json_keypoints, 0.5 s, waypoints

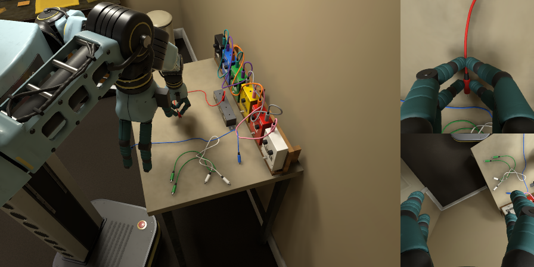R 411 -31 445, 0 0 -100, 0 100 0, 112, tips 19 -66 131, 19 66 131, -19 66 131, -19 -66 131. L 305 393 53, -3 4 -100, 87 50 0, 0, tips 19 4 132, 19 -8 133, -19 -11 131, -19 10 131. Base. Camera 604 -349 888, -17 60 -78, 97 23 -4
{"right": {"points": [410.9, -31.4, 565.1, 410.6, -97.3, 445.2, 410.7, 34.4, 445.0], "thumb": [18.6, -65.9, 131.2], "index": [18.6, 65.7, 131.2], "middle": [-18.6, 65.7, 131.2], "ring": [-18.6, -65.7, 131.2]}, "left": {"points": [308.6, 388.2, 173.1, 314.1, 397.9, 53.2, 296.8, 387.9, 53.2], "thumb": [18.6, 3.8, 132.3], "index": [18.6, -8.4, 132.6], "middle": [-18.6, -11.3, 131.2], "ring": [-18.6, 10.3, 131.0]}, "base": [0.0, 0.0, 0.000]}

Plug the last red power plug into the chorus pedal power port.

{"right": {"points": [410.4, -31.9, 565.1, 410.3, -97.8, 445.2, 410.4, 33.9, 445.1]}, "left": {"points": [316.8, 407.7, 187.1, 325.9, 420.4, 67.7, 306.0, 418.7, 67.7], "thumb": [18.6, -2.8, 129.5], "index": [18.6, 1.1, 128.6], "middle": [-18.6, -4.2, 128.6], "ring": [-18.6, 4.3, 128.9]}, "base": [0.0, -0.5, 0.000]}
